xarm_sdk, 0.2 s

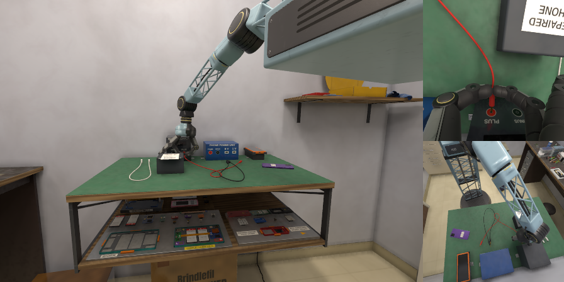R 922 168 866, -3 8 -100, 21 98 7, 0, tips 0 -14 158, 30 124 158, 0 7 161, -30 123 158. Camera -81 423 1076, 92 -38 -12, -38 -92 1
arm.set_servo_cartesian([922.3, 168.2, 866.5, 176.0, -2.5, 168.3])
arm.set_gripper_position(0)
arm.move_thumb(0.0, -13.6, 158.0)
arm.move_index(30.3, 123.9, 157.7)
arm.move_middle(0.0, 7.3, 160.6)
arm.move_ring(-30.3, 123.1, 158.1)

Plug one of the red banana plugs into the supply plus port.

arm.set_servo_cartesian([923.2, 168.0, 866.0, 176.0, -2.5, 168.2])
arm.move_thumb(0.0, -5.4, 153.6)
arm.move_index(30.3, 125.6, 156.2)
arm.move_middle(0.0, -5.8, 152.3)
arm.move_ring(-30.3, 123.0, 158.2)
